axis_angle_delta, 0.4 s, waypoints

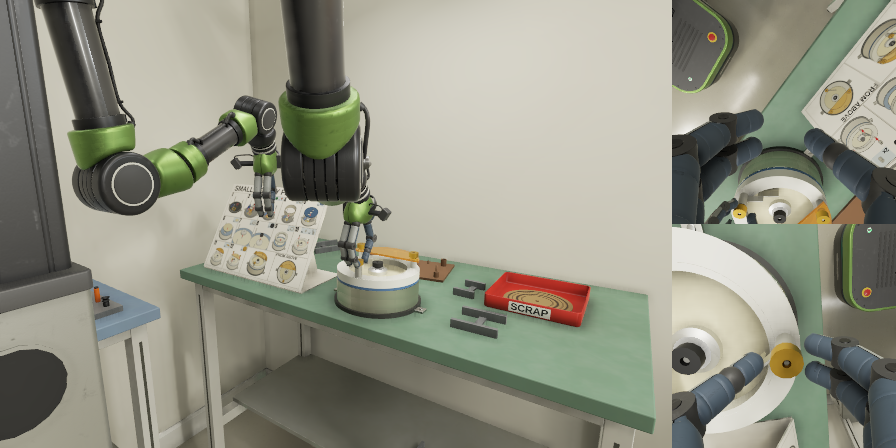R 580 46 135, -4 -1 -100, -100 4 4, 30, tips 0 -24 145, 12 23 147, -12 23 147. L 511 274 243, 0 0 -100, 86 52 0, 30, tips 0 24 146, 12 -24 147, -12 -23 147. Base. Camera -186 -455 409, 79 58 -20, 59 -80 -1

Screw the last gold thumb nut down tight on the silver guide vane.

right position: 0.0 0.1 0.0; rotation: 0.39 -0.23 0.89 1.0; gripper: 2.8; thumb: 0.0 0.2 0.0; index: 0.0 -0.3 0.0; middle: 0.0 -0.2 0.0
left position: 0.0 0.0 0.0; rotation: 0.36 0.93 -0.02 0.1; gripper: 3.1; index: 0.0 0.0 0.0; middle: 0.0 0.0 0.0
base: 0.0 0.0 0.0
